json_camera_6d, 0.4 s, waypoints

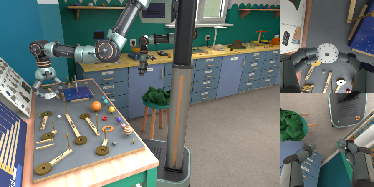R 26 -159 1478, 0 91 42, -35 39 -85, 59, tips 0 -39 146, 12 38 146, -12 38 146. L -455 9 984, -1 92 39, 76 -25 60, 48, tips 0 34 133, 12 -31 131, -12 -31 131. Base. Camera 477, 1 -92 -39
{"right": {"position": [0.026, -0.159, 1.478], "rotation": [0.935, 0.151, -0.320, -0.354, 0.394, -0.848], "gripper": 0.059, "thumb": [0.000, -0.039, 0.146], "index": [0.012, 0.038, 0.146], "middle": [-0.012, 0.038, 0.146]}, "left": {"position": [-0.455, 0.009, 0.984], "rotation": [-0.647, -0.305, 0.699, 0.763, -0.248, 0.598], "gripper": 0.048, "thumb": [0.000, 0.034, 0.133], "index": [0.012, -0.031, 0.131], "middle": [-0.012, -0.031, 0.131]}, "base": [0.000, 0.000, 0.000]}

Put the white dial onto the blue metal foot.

{"right": {"position": [0.025, -0.159, 1.478], "rotation": [0.935, 0.150, -0.321, -0.354, 0.394, -0.848], "gripper": 0.060, "thumb": [0.000, -0.039, 0.146], "index": [0.012, 0.038, 0.146], "middle": [-0.012, 0.038, 0.146]}, "left": {"position": [-0.458, -0.039, 1.000], "rotation": [-0.627, -0.311, 0.715, 0.779, -0.241, 0.579], "gripper": 0.033, "thumb": [0.000, 0.026, 0.131], "index": [0.012, -0.025, 0.131], "middle": [-0.012, -0.026, 0.130]}, "base": [0.000, 0.000, 0.000]}
